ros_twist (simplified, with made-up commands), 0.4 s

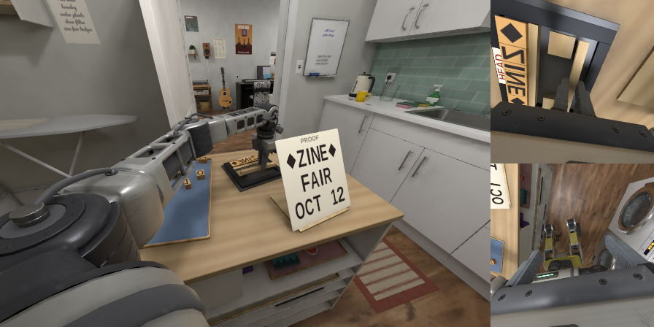R 300 -163 429, 0 0 -100, 0 -100 0, 110. L 555 416 58, -5 1 -100, -29 -96 1, 13. Base. Head 45 32. Camera 104 63 415, 60 60 -52, 71 -71 0

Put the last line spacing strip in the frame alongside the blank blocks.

right_twist: {linear: {x: 0.000, y: 0.000, z: 0.000}, angular: {x: 0.00, y: 0.00, z: 0.00}}
right_gripper: {position: 0.110}
left_twist: {linear: {x: 0.001, y: 0.000, z: 0.002}, angular: {x: 0.01, y: 0.00, z: -0.01}}
left_gripper: {position: 0.008}
cmd_vel: {linear: {x: 0.000, y: 0.000}, angular: {z: 0.000}}
head: {pan: 0.00, tilt: 0.00}
